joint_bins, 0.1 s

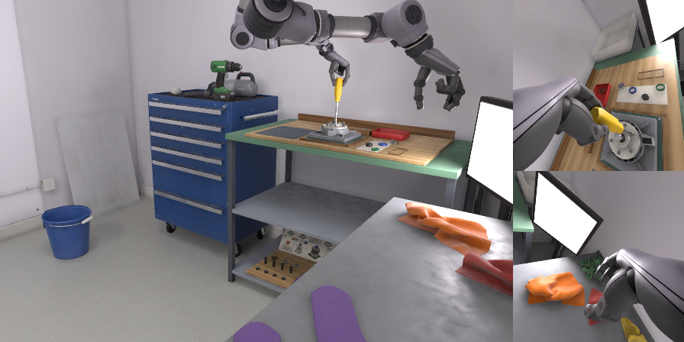R joints -21 28 114 11 -56 26, 380 -400 1120, 0 0 -100, 98 -17 0, 53, tips 15 13 124, 24 81 125, 5 81 126, -11 40 66, -27 38 59. L joints -14 22 110 14 -58 6, 414 376 1111, 1 6 -100, -100 4 -1, 18, tips 15 -28 124, 22 -64 126, 5 -59 125, -12 -43 56, -28 -40 51. Torso joints 795. Base. Camera -215 -1330 1243, 15 95 -29, 99 -15 1

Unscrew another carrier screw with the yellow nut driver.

128 128 128 128 128 128 141 128 128 128 128 128 128 128 128 128 128 128 128 128 128 128 133 144 121 178 125 73 10 128 128 128 128 128 128 128 128 128 128 128 128 128 128 128 128 128 128 128
